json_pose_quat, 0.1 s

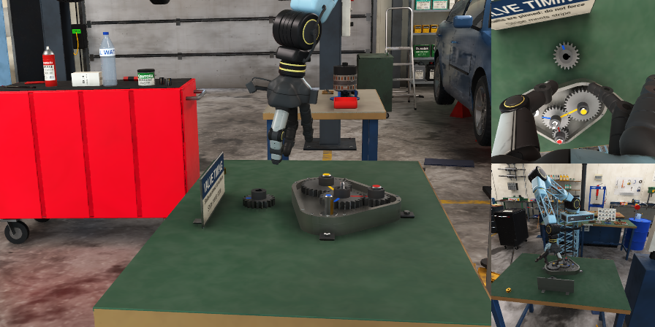R 564 -419 129, 10 -9 -99, -70 -71 0, 56, tips 0 -40 176, 30 125 157, 0 38 178, -30 124 157. Camera 1228 838 446, -40 -88 -24, -91 42 -3
{"arm": {"position": [0.564, -0.419, 0.129], "rotation": [0.025, 0.922, -0.380, 0.063], "gripper": 0.056, "thumb": [0.000, -0.040, 0.176], "index": [0.030, 0.125, 0.157], "middle": [0.000, 0.038, 0.178], "ring": [-0.030, 0.124, 0.157]}}

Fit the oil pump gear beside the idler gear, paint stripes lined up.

{"arm": {"position": [0.604, -0.438, 0.110], "rotation": [0.011, 0.928, -0.373, 0.019], "thumb": [0.000, -0.041, 0.176], "index": [0.030, 0.124, 0.157], "middle": [0.000, 0.039, 0.178], "ring": [-0.030, 0.125, 0.157]}}
